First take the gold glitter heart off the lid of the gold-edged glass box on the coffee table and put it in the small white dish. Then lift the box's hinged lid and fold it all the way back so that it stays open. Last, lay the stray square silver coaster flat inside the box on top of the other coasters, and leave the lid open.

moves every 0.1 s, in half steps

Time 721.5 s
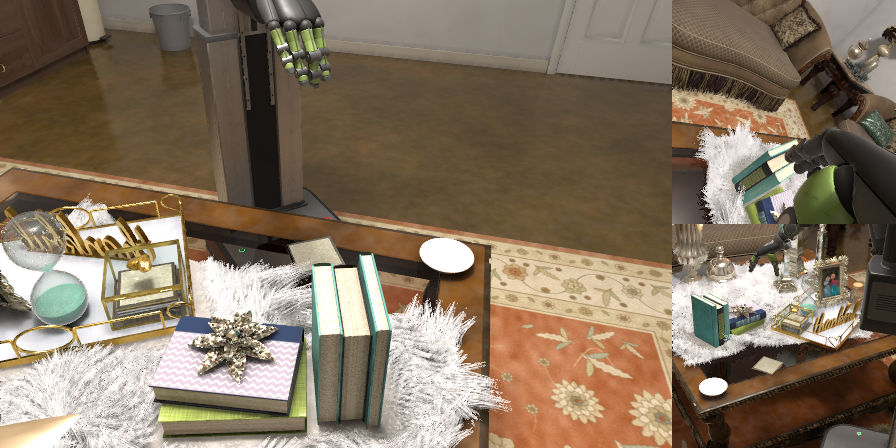C536 R489568442500600500552500414083t516498613i525600610m507602614r489602610l471598591e440487522

R502502501
R502508501
R502522501e498516503
R500538500e498534503
R500552500e500546503
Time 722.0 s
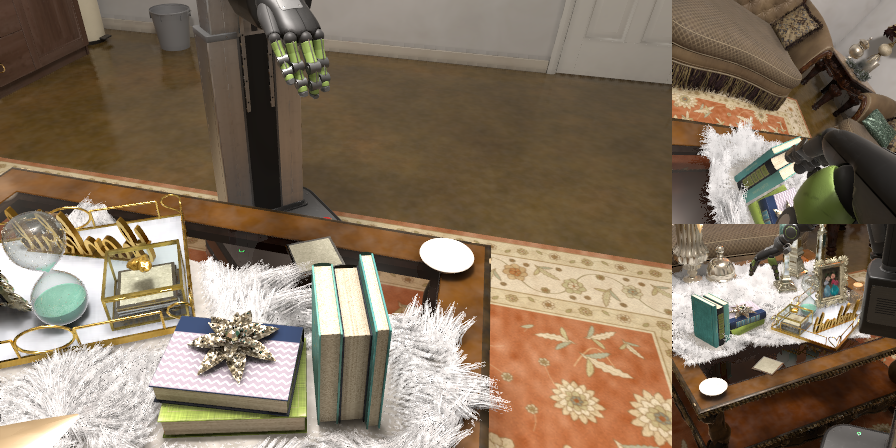C536 R489573442500600500552500414083t516498613i525600610m507602614r489602610l471598591e440490521

R500554500e500546503
R502554501e499546502
R502546501e498544503
R502534501e496542509
R502518501e497526510
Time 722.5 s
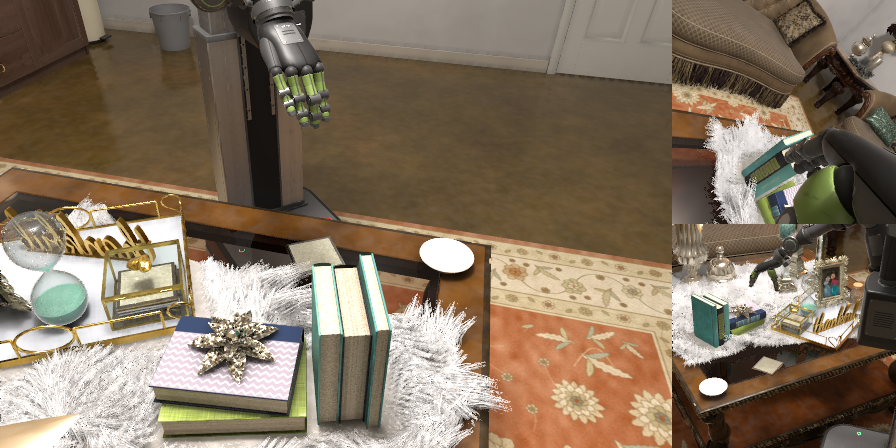C536 R489584442500600500552500414083t516498613i525600610m507602614r489602610l471598591e441502521

hold
hold
hold
hold
R500502500
R488508499t500506500i500495502m500494500r500495501l501497502e504498508
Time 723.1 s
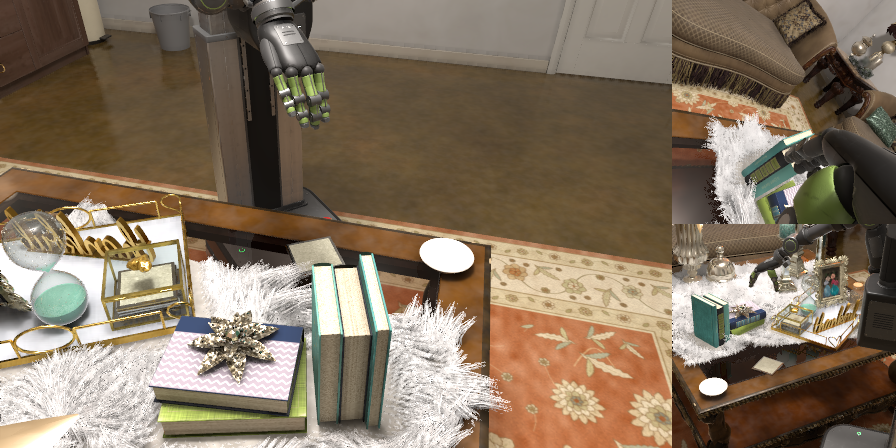C536 R489584442500600500552500414083t516498613i525600610m507602614r489602610l471597591e440503522

R466516495t500511500i500490503m500489500r500489501l501493504e507498510
R438526489t500511500i500490503m500488500r500493501l501492504e499498504
R417534484t500502500i499500500m500499500r500496500l500496502e480500493
R403540483t501513500i500495501m500497500r500496500l500496502e462502484
R396544483t500503500i500496501m500497500l500498501e451504479
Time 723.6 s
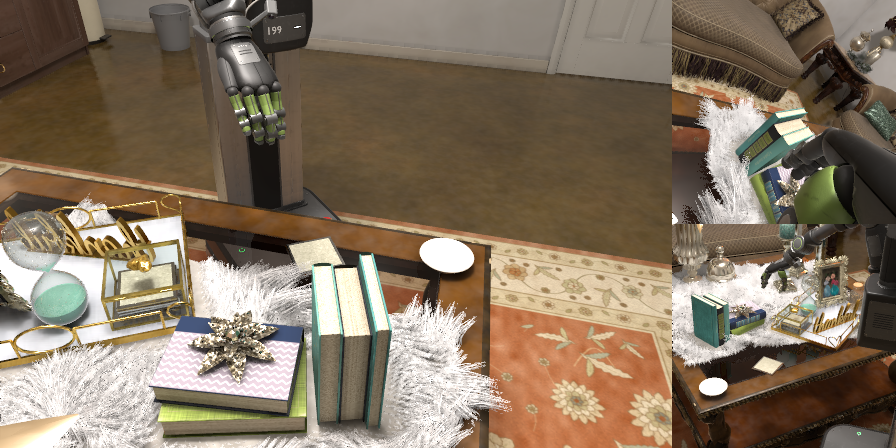C536 R471591439501600500551500414063t517512614i525591612m507592614r489590611l471589595e437503520

R394544482t500503500i500496501e446506475
R396544483t500508499i500495501m500496500e446510475
R396546483t500499500i500499500m500499500e443516476
R397548481i500501500e441522476
R400550484e441526476
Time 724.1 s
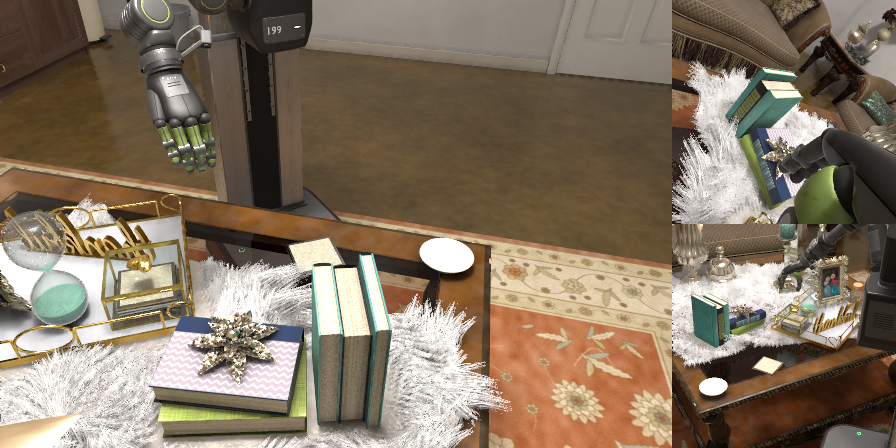C536 R444602434501600500552500414057t516513614i525586613m506588614r489589611l472588595e421507512

R401554482e439530475
R406560483i500501500
R409566485
R413568486e448546477
R418570487e466546472
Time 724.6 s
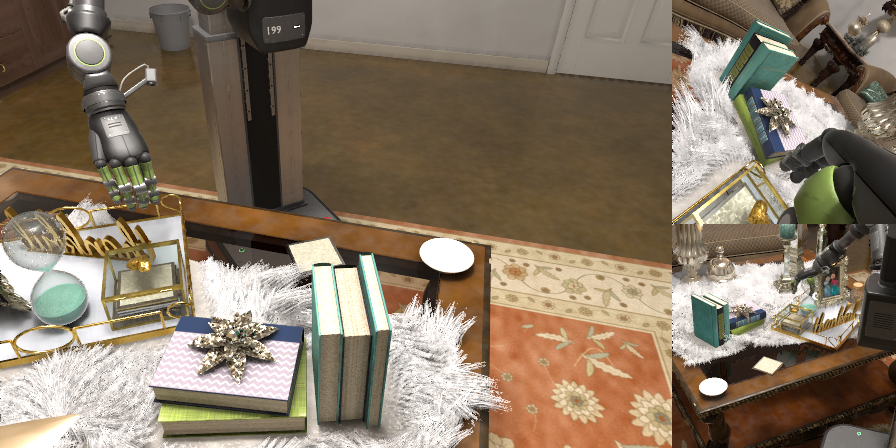C536 R420618430501600500552500414059t516512614i525588613m506588614r489589611l472588595e404518505

R432564487e481540471
R447552491e488530476
R468534494e496518485
Re499506494
hold
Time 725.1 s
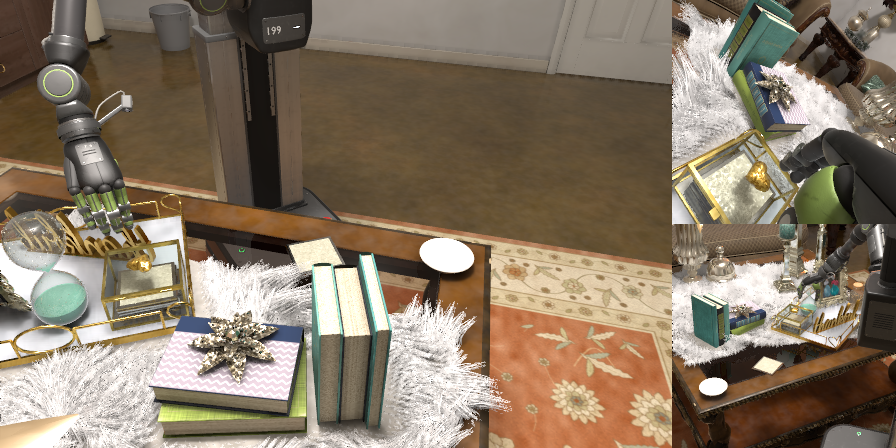C536 R410627428500600500552500414060t516512614i525588613m506588614r489589611l472588595e400527499

hold
R502502501
R504504498
R513510489500498500500
R523520475500496500500
R534534463500494500500
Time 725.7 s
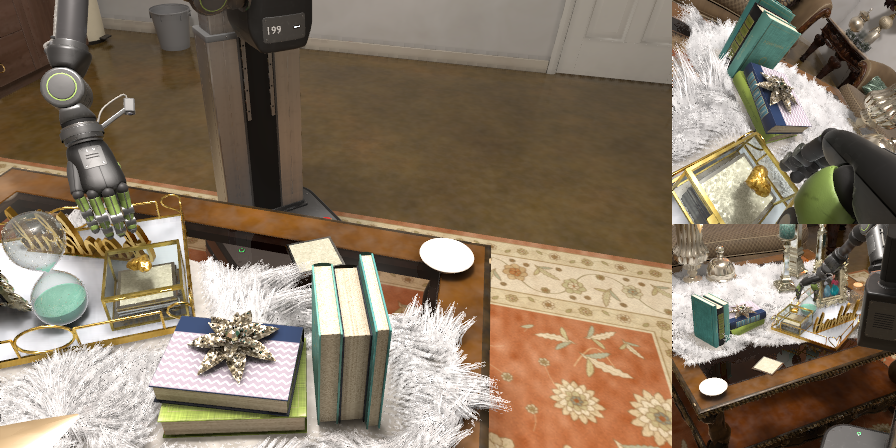C536 R412629426500600500553500415060t516512614i525588613m506588614r489589611l472588595e401528497

R538544458499494502500
R533552465499496502500
R522554477500496500500
R511550488500498500500
R505538496
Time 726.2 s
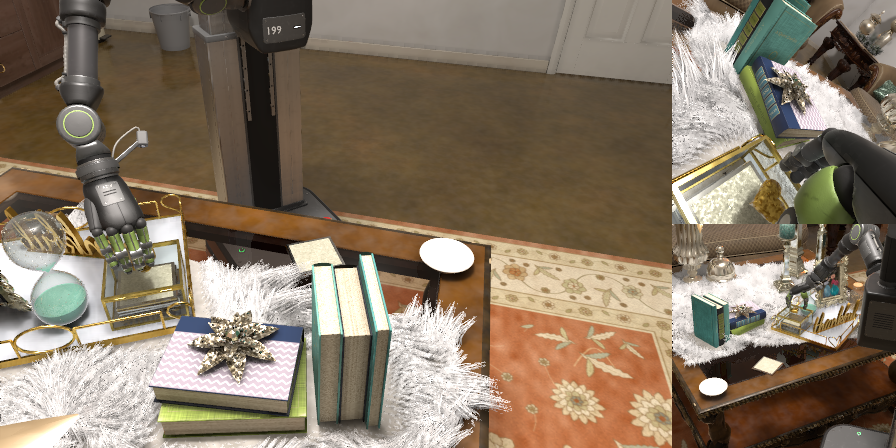C536 R419641418500600501556501417060t516512614i525588613m506588614r489589611l472588595e402540489

R503520500
R503508500
hold
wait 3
R503504500
hold
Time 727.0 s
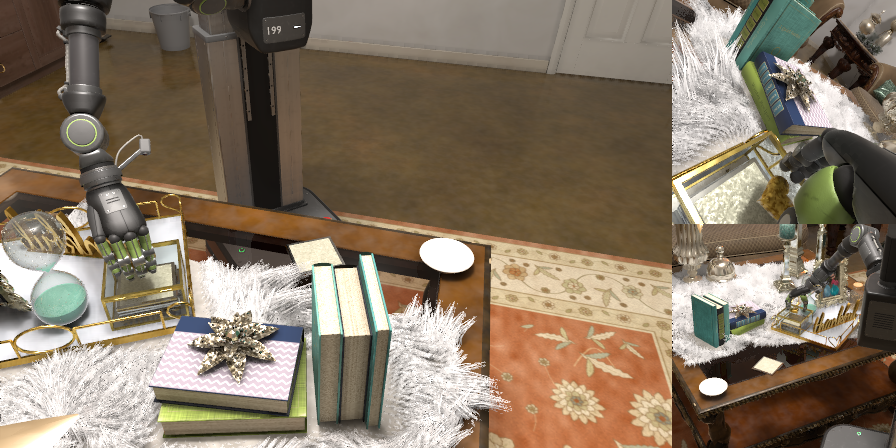C536 R419643418500600500556500417060t516512614i525588613m506588614r489589611l472588595e401542489

hold
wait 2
R503504500
R503506500
R502506501
R500506500
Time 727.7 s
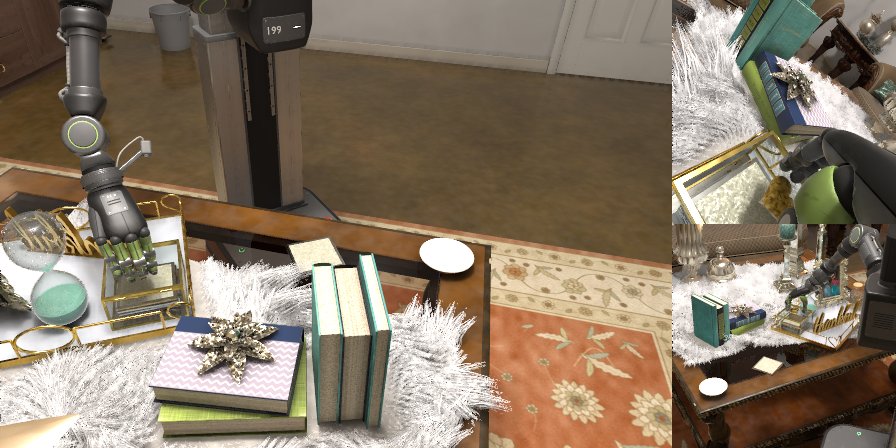C536 R419644418500600500556500417060t516512614i525588613m506588614r489589611l472588595e401543489

R500506500
R503508500
R503508500
R500508500
R500506500
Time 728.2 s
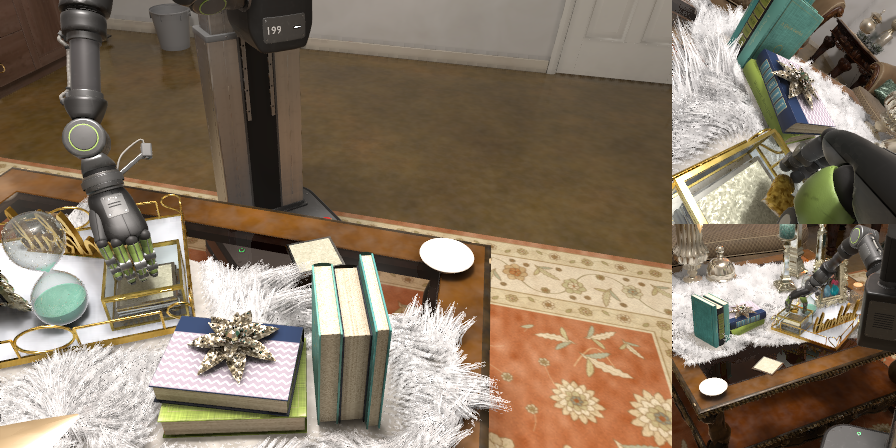C536 R419645418500600500556500417060t516512614i525588613m506588614r489589611l472588595e401544488

R502506501
R502508501
R502510501
R500502500
hold
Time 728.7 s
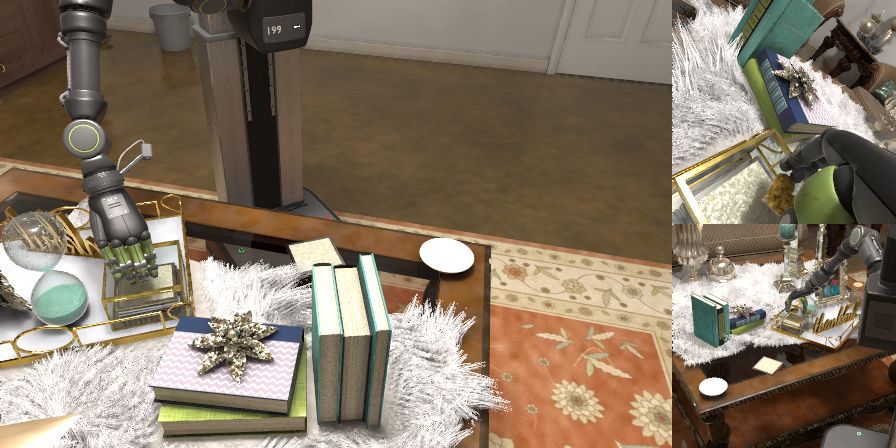C536 R419646418500600500556500417060t516512614i525588613m506588614r489589611l472588595e401544488

hold
hold
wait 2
Rt500505500i500495501m500494500r500494500l500495502
Rt500510500i500489501m500489500r500489500l501490503
Rt500511500i500488501m500488500r500488500l501490503
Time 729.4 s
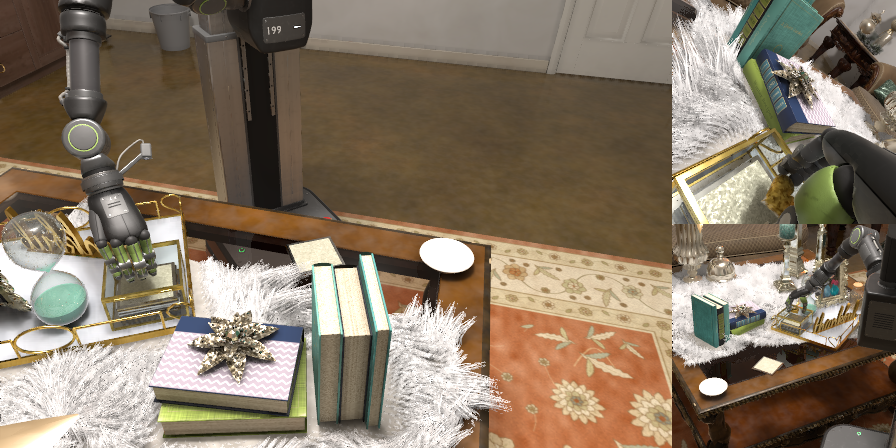C536 R419645418500600500556500417048t516517614i525581614m507582614r489581611l472582598e401544489

R503504500t500511500i500489501m500488500r500488500l501489502
Rt500511500i500489500m500488500r500488500l500489502
Rt500512500i500492500m500495500r500495500l500496501
Rt500502499i500503500m500499500r500497500l500497500
Rt501507498i500502500m500499499
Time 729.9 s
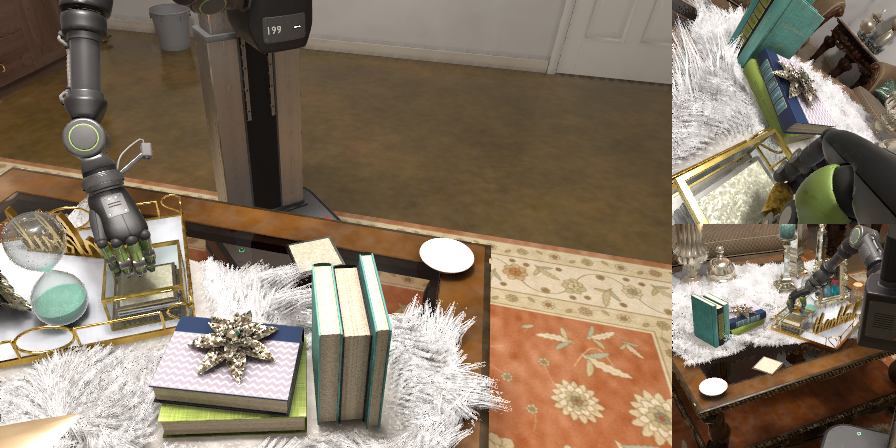C536 R419645418500600500556501417034t516522614i525573614m506573615r489570611l473570599e401544488

Rt501511496i499500500m500497499
Rt501513497i499497500
Rm500496499
Rt501513498i500494500m500493499r500497500l499500500
hold
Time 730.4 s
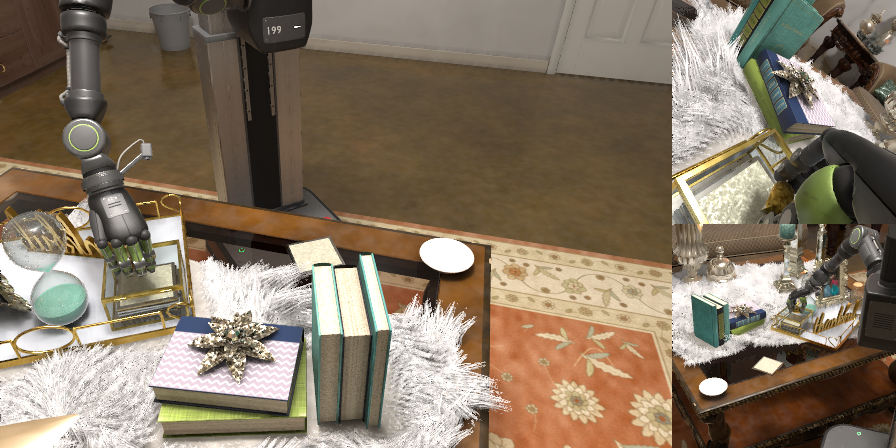C536 R419645418500600500556500417032t516524614i525573614m506573615r489568611l473566599e401544488

hold
hold
R503478500
R510454503500498500500
R538440508498494499500
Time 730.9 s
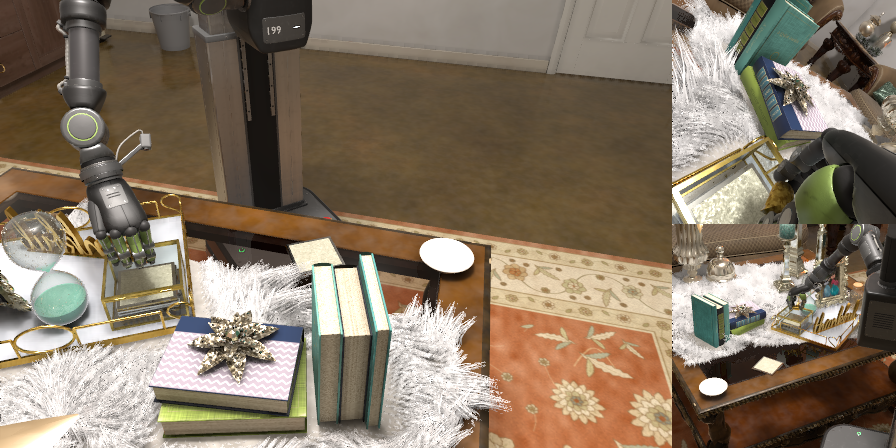C536 R420639419500600500557500418032t516524614i525573614m506573615r489566611l472565599e402540489

R567448517497492498500
R592470523498488496500
R605494525498486496500
R613508528498484496500
R611508527498486496500
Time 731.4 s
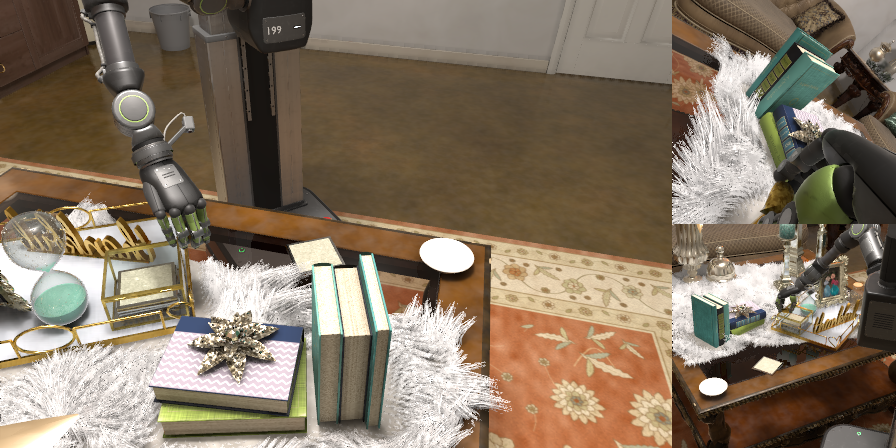C536 R445635425503600498566496425032t516524614i525573614m506573615r489566611l472566600e404534491

R613508528496484495500
R613508528496484495500
R612508530496486495500
R613506528498486496500
R613506528496484495500
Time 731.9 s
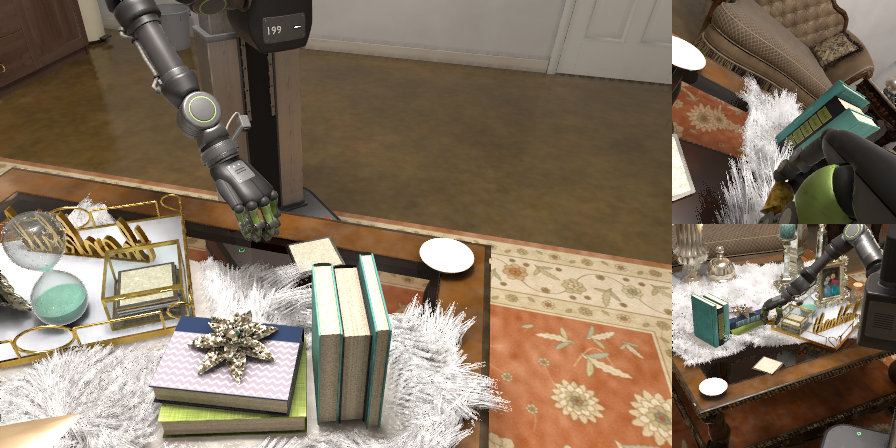C536 R470636431507600496574493433032t516524614i525573614m506573615r489566611l472566600e409539486

R613508528496484495500
R611508527496486495500e539524477
R611508527496486495500e547524477
R613508528496484495500e555522479
R611506527496484495500e560518482
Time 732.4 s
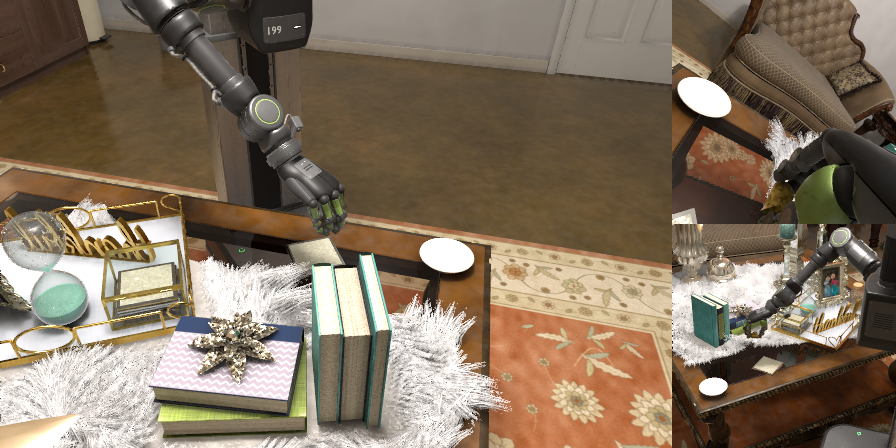C536 R502637439511599495583488445032t516524614i525573614m506573615r489566611l472566600e420546480

R613506528496486495500e568518485
R611508527495486496500e573514492
R613508528495484496500e580516496
R611506527496486495500
R611506527496486495500
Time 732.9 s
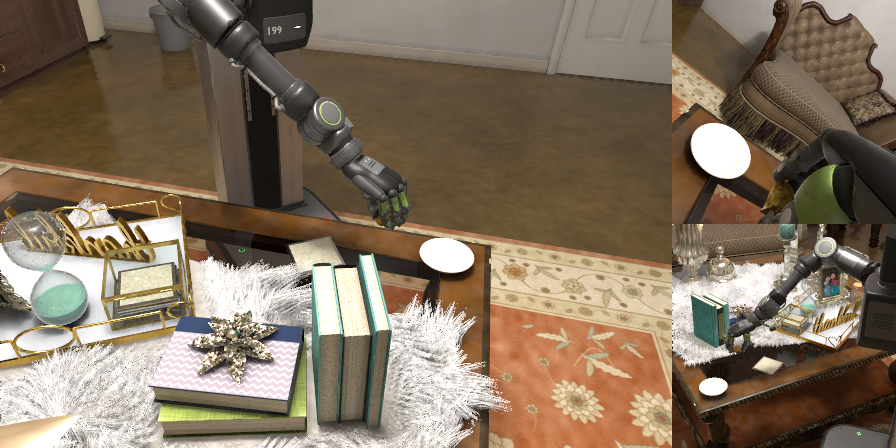C536 R530639446515599494588484456032t516524614i525573614m506573615r489566611l472566600e440551478

R611508527496486495500
R608516525496486495500
R605528525496486495500
R587550520495488496500
R562568513497492498500
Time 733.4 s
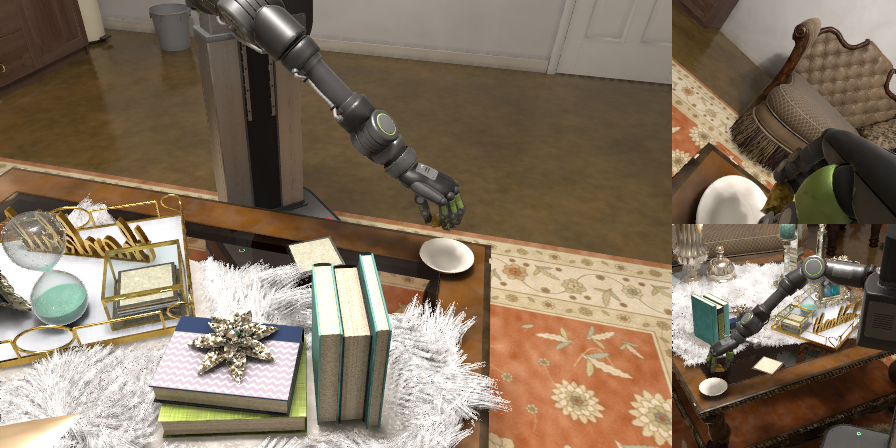C536 R556647453519598494592480467032t516524614i525573614m506573615r489566611l472566600e464560485

R534572505498496499500
R514558501
R502534497
hold
R500502497498500499500
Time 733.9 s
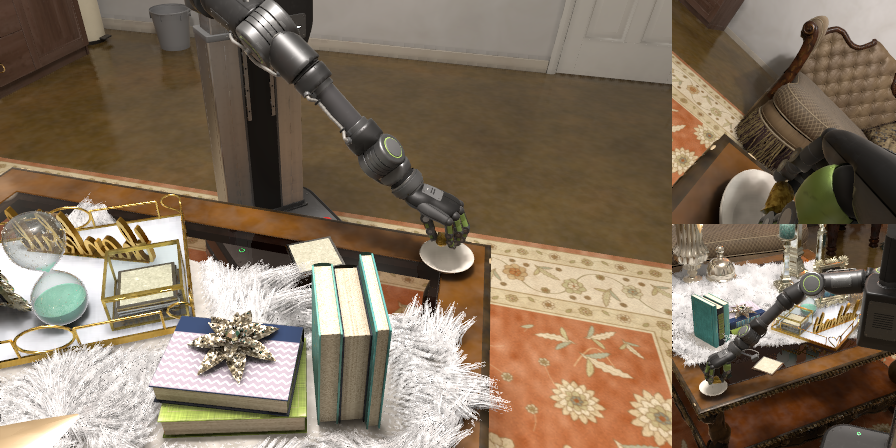C536 R559656453519598494593480468032t516524614i525573614m506573615r489566611l472566600e470572490

hold
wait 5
R498502499
hold
R500502500
hold
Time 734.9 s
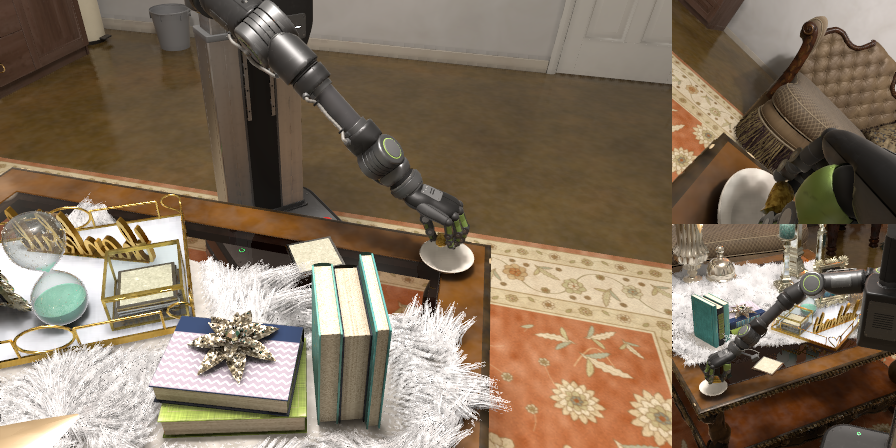C536 R558656453520598493593479468032t516524614i525573614m506573615r489566611l472566600e470572489

hold
R502522491
R503540485t502513497m500493498
R504544491
R505534496
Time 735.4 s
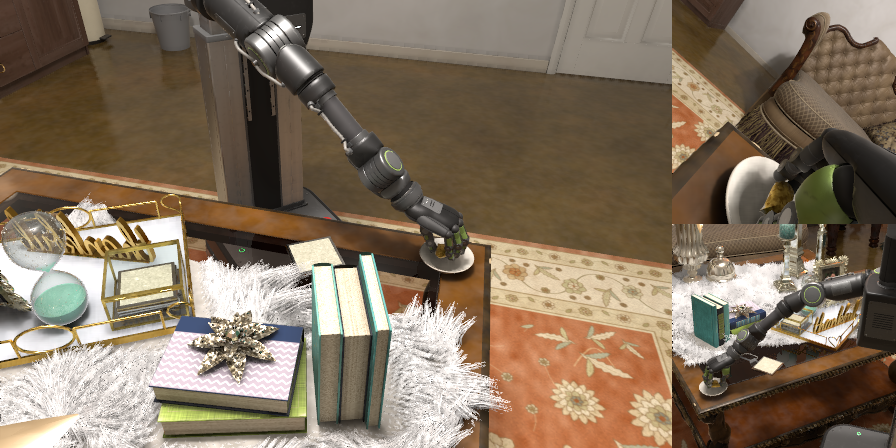C536 R559663451520598494593479468032t517524614i525573614m506573615r489566611l472566600e473579494

hold
R501508498
R501502498
hold
hold
Rt501507499i499497500m500497499l500501500
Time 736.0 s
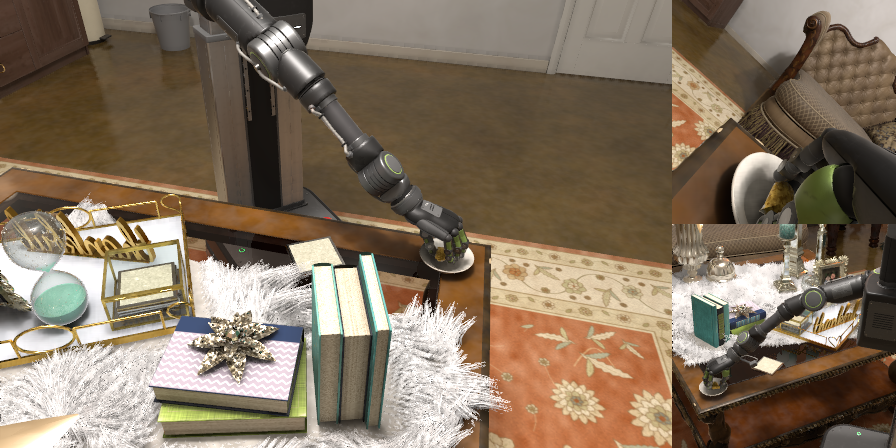C536 R559664451520598493593479468032t517524614i525573614m506573615r489566611l472566600e474582496

Rt499500500i500499500m500499500l500501500
Rt500499500i500501500m500501500r500501500
Rt500499500i500502500m500502500r500502500l500502500
Rt500499500i500503500m500502500r500503500l500503500
Rt500498500i500503500m500502500r500503500l500503500
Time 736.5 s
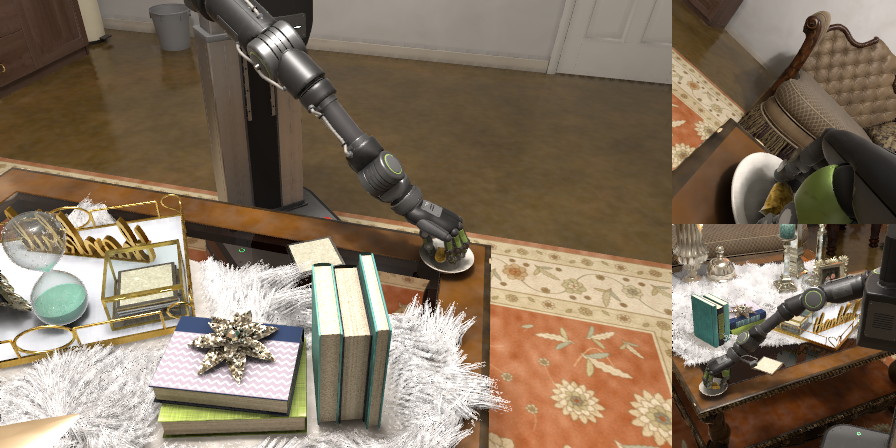C536 R559664451520598493593479468037t516522614i525574614m506575615r489569611l472569600e474582496

Ri500503500
Ri500502500m500502500r500502500l500502500
Ri500501500l500502500
hold
Rt501499499r500501500
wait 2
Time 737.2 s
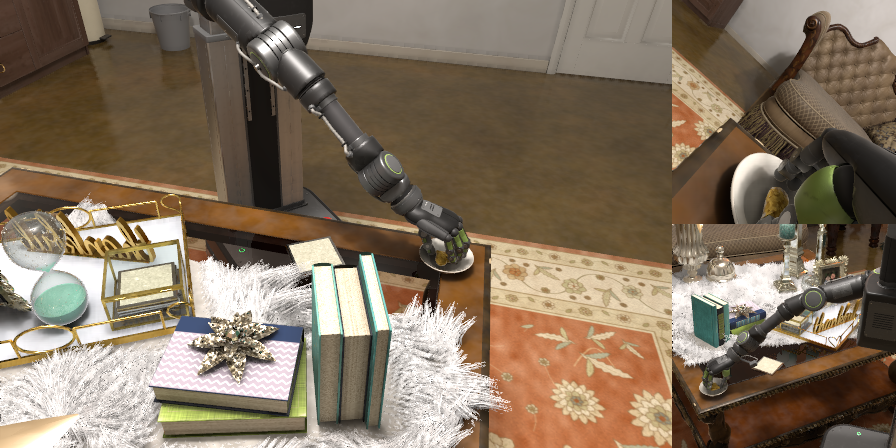C536 R559664451520598493593479468039t517520613i525575614m507578615r489572611l472572599e474582496

Rt500501500r500504500l500504499
Rt499502500m500499499r500505500l500506499
R501498498t499500500i500505500m500502499r500508500l500509498
R501478498t499495500i500508500m500506500r500509500
R500450497t500495500m500506500l500506499
R492420497498502499500l500506499
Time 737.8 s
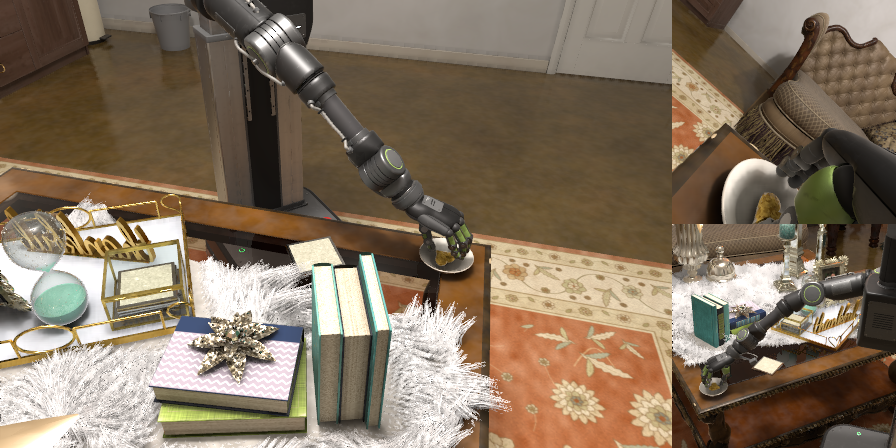C536 R559660451520598493593479468047t516518613i525581614m507582614r489582612l472578598e472577492

R480406500498504499500l499506499
R453408500498512499500i500502500
R427422501498518499500e385432443
R404446499497524498500l500501500e363470449
R391466497495528496500
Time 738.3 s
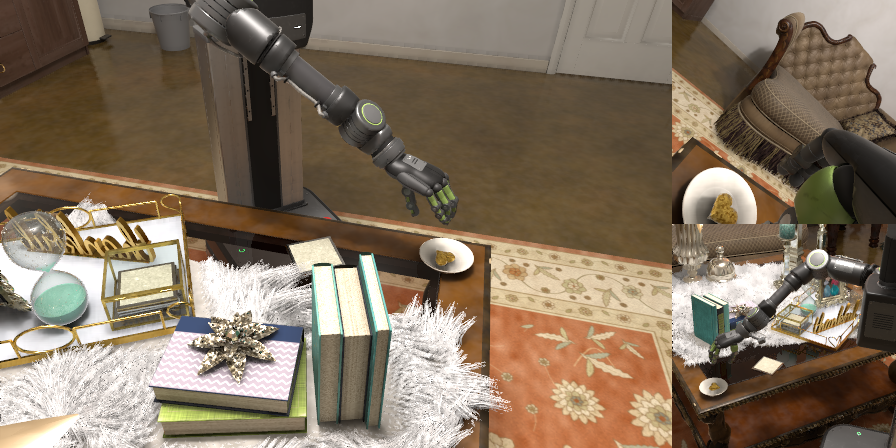C536 R546638450520597488588477458050t517517613i525583614m507583614r489583611l471584597e450559479

R385484495494530495500
R382492495494532495500
R382496495495532496500
R382496495495532496500e392506515
R383496494495532496500e395510525
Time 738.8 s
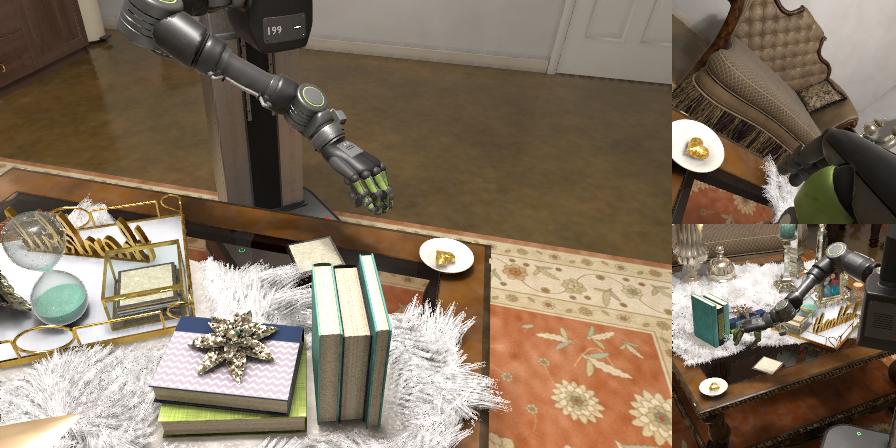C536 R517634449520595477572470438050t517517613i525583614m507583614r489583611l472584597e420561478

R382498495495532496500
R380498494494532498500
R382496495494532498500
R382498495495532496500
R382498495495532496500
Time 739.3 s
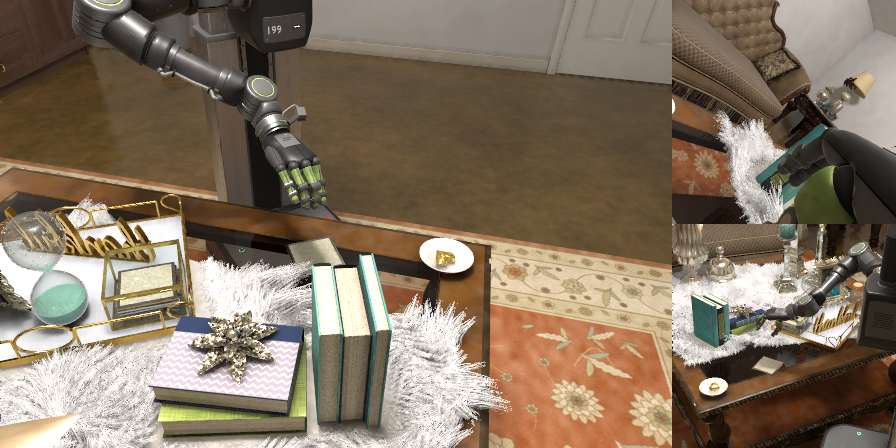C536 R487631447517593467551463423050t517517613i525583614m507583614r489583611l472584597e396564488

R380498494495534496500
R383498494494534498500
R383496494494532498500
R385496495494530498500
R385500495495530496500
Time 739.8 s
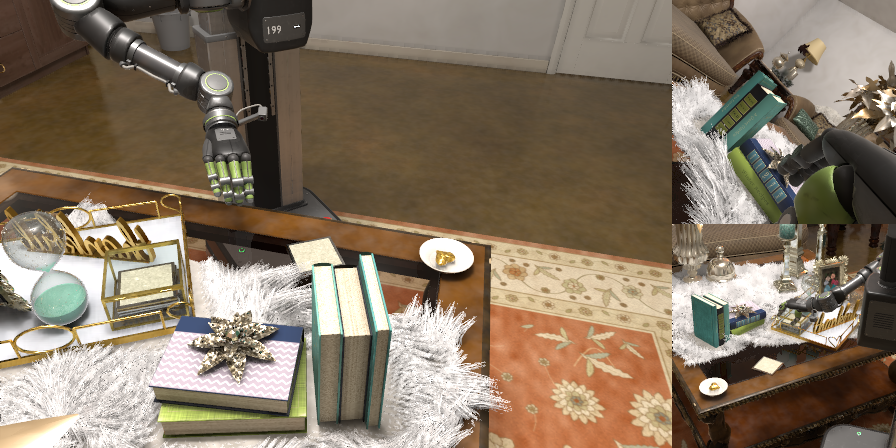C536 R457628445509590458527457414050t517517613i525583614m507583614r489583611l472584597e377568511

R386504493495530496500
R386506493495528496500
R388508494494526498500
R390512494496524499500
R398514494497522498500
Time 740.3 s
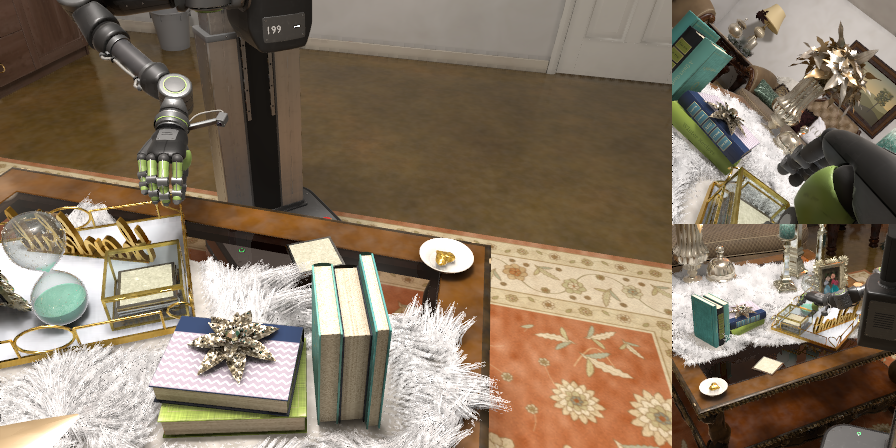C536 R430629444502588453507453412050t517517613i525583614m507583614r489583611l472584597e371569534

R418514494497518498500
R438512497497512498500
R467508498497506500500
hold
hold
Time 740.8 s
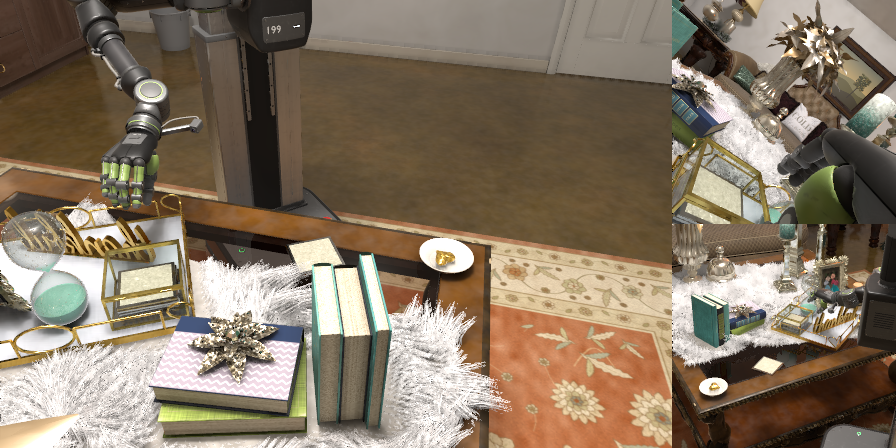C536 R414631443498587451496451413050t517517613i525583614m507583614r489583611l472584597e371569542

hold
hold
hold
R504504498
hold
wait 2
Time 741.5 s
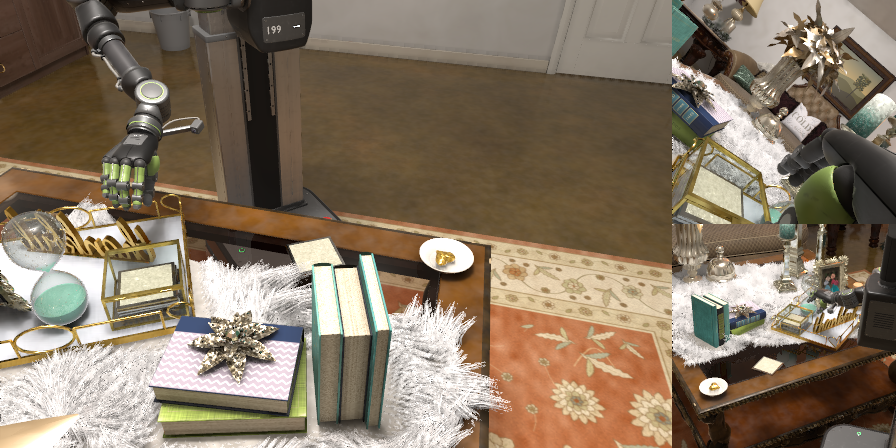C536 R414631443498587451496451413050t517517613i525583614m507583614r489583611l472584597e371569541

R502522487500506500500
R503546472500512500500
R505562459500516500500
R503564455499514502500
R500554460499510502500
